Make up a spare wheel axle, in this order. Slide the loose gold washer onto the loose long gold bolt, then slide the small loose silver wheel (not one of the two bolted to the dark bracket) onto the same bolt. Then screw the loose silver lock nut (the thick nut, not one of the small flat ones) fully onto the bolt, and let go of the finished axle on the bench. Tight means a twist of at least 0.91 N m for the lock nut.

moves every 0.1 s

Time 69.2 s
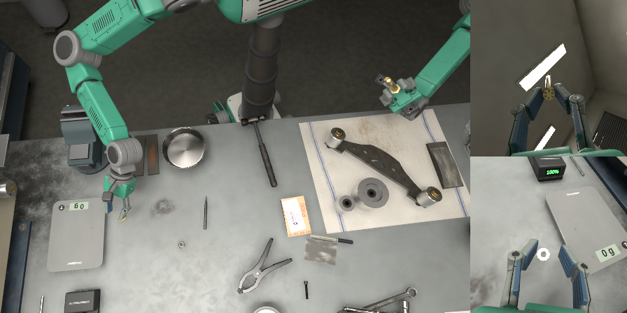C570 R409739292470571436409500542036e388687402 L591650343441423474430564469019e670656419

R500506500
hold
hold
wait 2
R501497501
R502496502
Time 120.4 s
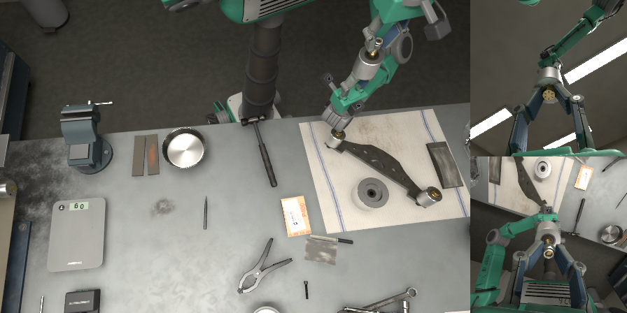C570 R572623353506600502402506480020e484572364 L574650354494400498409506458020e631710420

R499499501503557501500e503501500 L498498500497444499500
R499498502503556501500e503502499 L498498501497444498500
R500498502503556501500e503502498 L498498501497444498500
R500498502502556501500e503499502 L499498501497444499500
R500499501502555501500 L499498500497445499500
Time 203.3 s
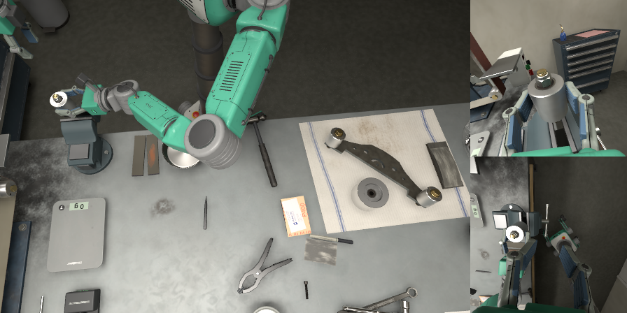C570 R367666389499600501508499600040e367583469 L376701366402519505505500600050e491657316

R500498502
hold
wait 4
R501498501
hold
hold
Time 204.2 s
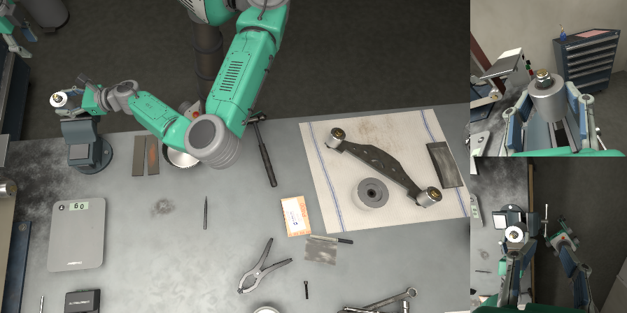C570 R367666389499600502508499600040e367583469 L376701366402519505505500600050e491657316

hold
L504492501
L509485500499500499500
L516481497497502497500
R502498502 L521480494495505495500e514460493
L525485490492508493500e515448496
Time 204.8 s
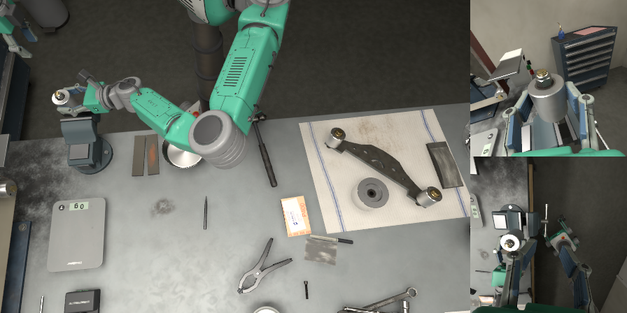C570 R367666389499600502508499600040e367583469 L381696365403522506507502600050e495646314

L526492487490510491500e514444500
L525500486490510489500e513450503
L524501485489510489500e512456505
L524503485489510489500e510461507
L524505485489510489500e509465508
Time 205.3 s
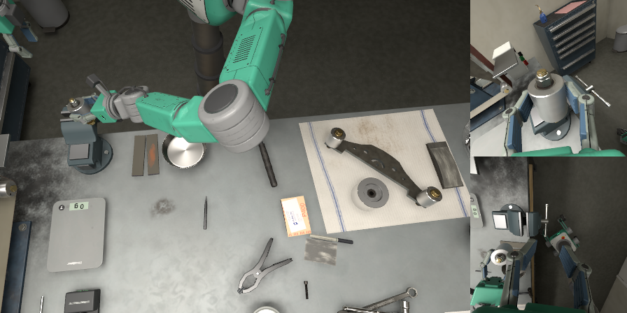C570 R367666389499600502508499600040e367583469 L395695356411542518528519594050e503621315

L523505485489511489500e506469509
L523505485489511489500
L523505484489510488500
L523505484488510488500
L523505484488510489500
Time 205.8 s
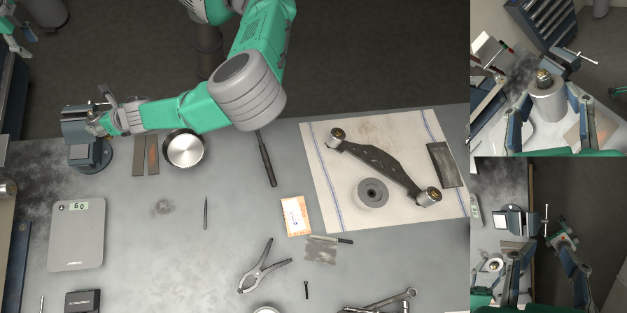C570 R368666389499600502508499600040e367583469 L405698348424561523547528584050e508607319

L523505485489511489500
L524505485489511489500
L524504484489510489500e506494503
L523504484489510489500
L523505484489510488500
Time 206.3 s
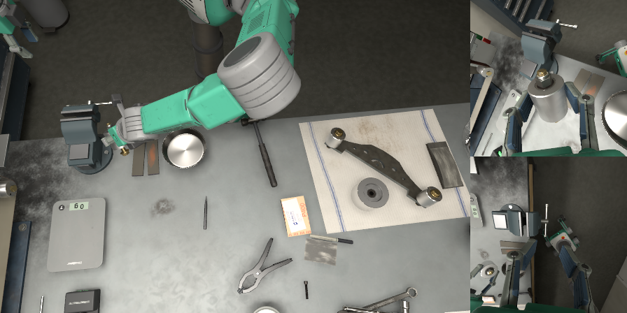C570 R368666389499600502508498600040e367583469 L419702338444580522570532564050e512601321

L523504485488511489500
L523504485488511489500
L523504485489510489500
L524505484489510488500
L523504484488511489500e490491507
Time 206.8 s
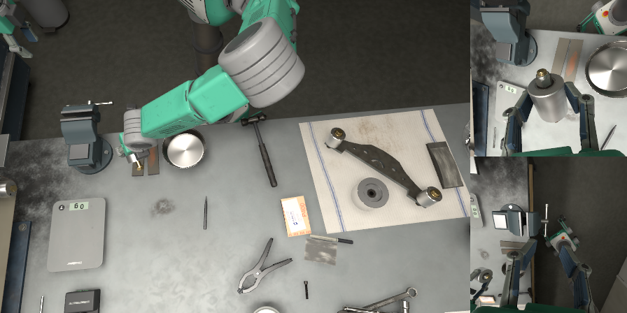C570 R368666389499600502508499600040e367583469 L431705329464592513586527543050e512597324

L523504485488511489500e488491508
L523504486489510489500e486491509
L524504485489510489500e486492509
L523505484488511489500e484493508
L523507485488511488500e481495508
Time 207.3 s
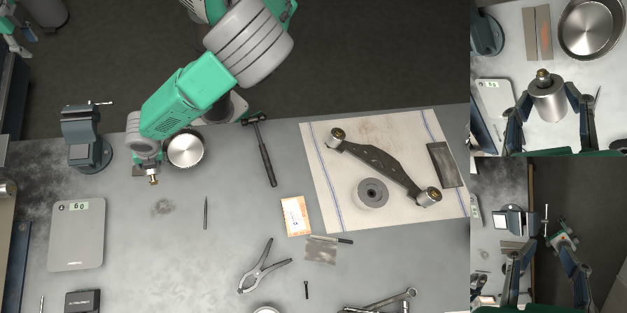C570 R368666389499600502508498600040e367583469 L441709321482598500596518523050e507591329

L523511485489510489500e476498508
L523517485489510489500e470502508
L519526488491509491500e463510506
L514534492493506493500e458517505
L508534496495503496500
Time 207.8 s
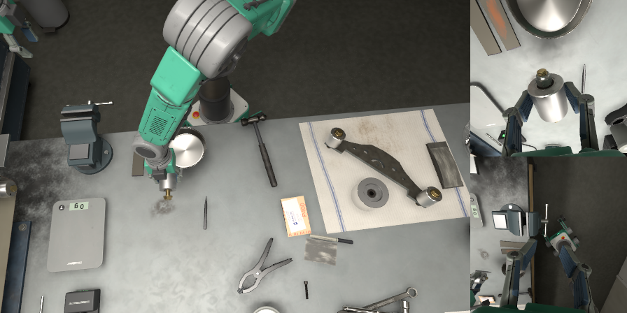C570 R368666389499600502508499600040e367583469 L452720313498599484600502504050e491592333

L503530500
L501523502
L501517503
L501507502
hold
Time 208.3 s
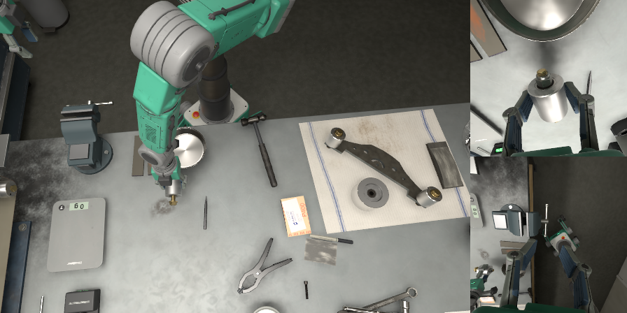C570 R368666389499600502508499600040e367583469 L454734312500598481600500502050e479600335

hold
L500497503
hold
hold
L500504502
L500510503
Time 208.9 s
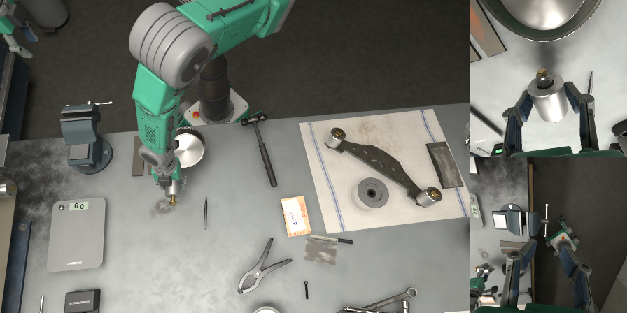C570 R368666389499600502508499600040e367583469 L453736312500598482600500502050e478601335

L500514503500501500500
L500514503e484516502
L501515503e481517505
L501514503e483517504
L501511503e490515500
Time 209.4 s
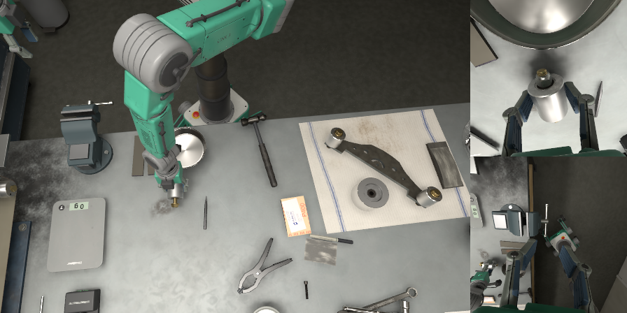C570 R368666389499600502508499600040e367583469 L453745312500598482600500501050e469609337

L500508504e497512496
L501504503
hold
L502499503
hold
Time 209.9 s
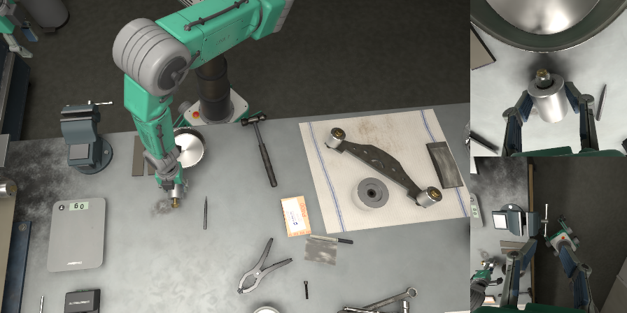C570 R368666389499600501508499600040e367583469 L453747312500598482600500501050e468611337

hold
L502500503500500500516
hold
hold
hold
hold
